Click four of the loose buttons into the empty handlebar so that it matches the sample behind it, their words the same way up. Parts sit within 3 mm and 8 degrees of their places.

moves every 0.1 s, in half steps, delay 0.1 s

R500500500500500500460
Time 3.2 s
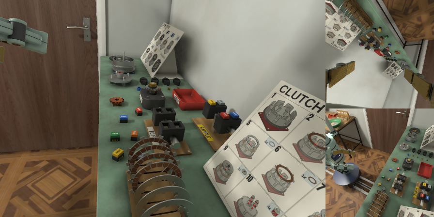C528 R436528350560537570420531552176e367380298

R504502504496494496460
R512504510490486490460
R524508519484476480460
R531510527479466469460
R539512533475458461460
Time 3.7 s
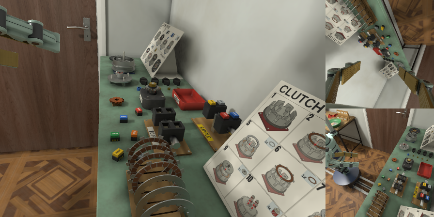C528 R439529353555537574419544538138e370381298

R543514537471454455460
R547516537471452451460
R547516539473452449460
R547516539475452447460
R545516539475452447460
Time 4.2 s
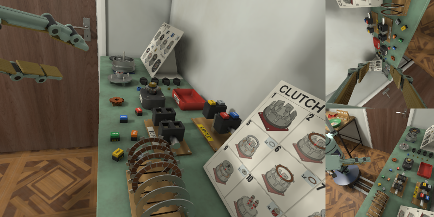C528 R451533362536539585439579490075e381388302

R543516537475452447460
R543516537477452445474
R545516539479452445500
R545516539481452446500
R545516539481452446500
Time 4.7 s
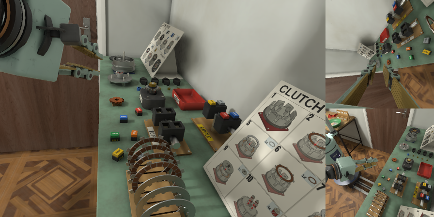C528 R463537372515544588495590456028e392396309

R545516537483452446500
R545518537483452446500
R545520539485450446500
R543518541485450448500
R545520539487448448500
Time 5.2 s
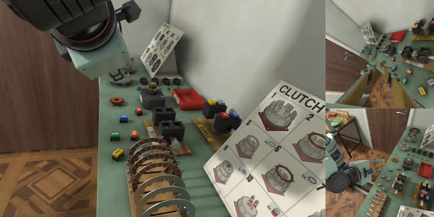C528 R474542382497554584557570457028e402404319

R543518541487448448500
R543520541489448448500
R543520543489446450500
R545522541489446450500
R545524543491444452500
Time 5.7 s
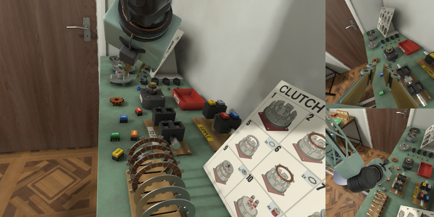C528 R486547393484567572595531492028e410412331

R543524545491444452500
R541528543491448458500
R533524539493454464500
R525522531495466472500
R515520526498476482500
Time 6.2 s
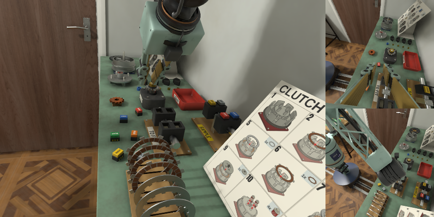C528 R496554403479579558592497538028e416421344

R508514518498488490500
R502512510500496494500
hold
R500500498
R500502498500500500500
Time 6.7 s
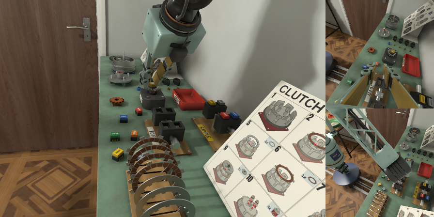C528 R498556406479581556588491546028e417423349

R500502500
hold
hold
hold
R496518508500500502500
R490540518500498506500
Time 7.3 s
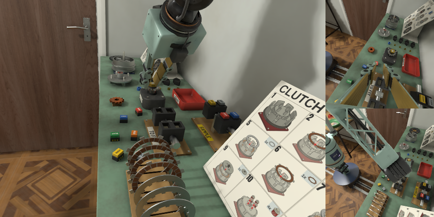C528 R498557406479580556588491547028e418423349

R485568530498496508500
R481582534498494508500
R479584535498496508500
R479578533500496508500
R483558528500498506500
